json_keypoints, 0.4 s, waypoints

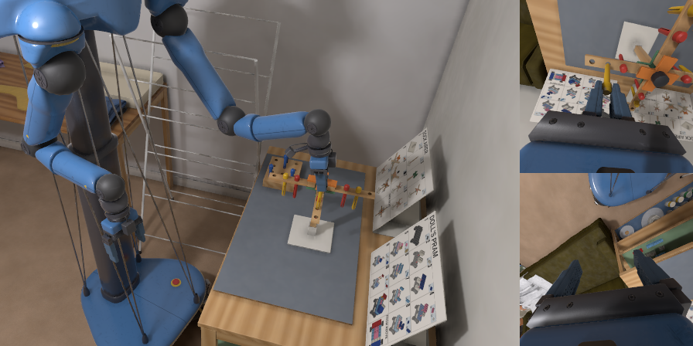R 225 -236 973, 14 -2 -99, 14 99 0, 94. L 673 160 1138, 21 5 -98, -25 97 0, 18. Base. Camera 927 -877 2004, -32 71 -63, 88 46 7
{"right": {"points": [208.4, -233.4, 1091.7, 216.7, -292.3, 972.9, 232.8, -179.5, 972.8]}, "left": {"points": [647.7, 153.5, 1255.1, 667.8, 178.1, 1137.9, 677.2, 141.7, 1137.8]}, "base": [0.0, 0.0, 0.000]}

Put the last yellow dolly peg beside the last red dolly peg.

{"right": {"points": [209.2, -233.9, 1091.3, 216.8, -292.1, 972.1, 232.4, -179.2, 972.5]}, "left": {"points": [651.2, 144.5, 1239.5, 672.2, 163.1, 1122.4, 677.2, 143.7, 1122.0]}, "base": [-0.2, 0.1, 0.001]}
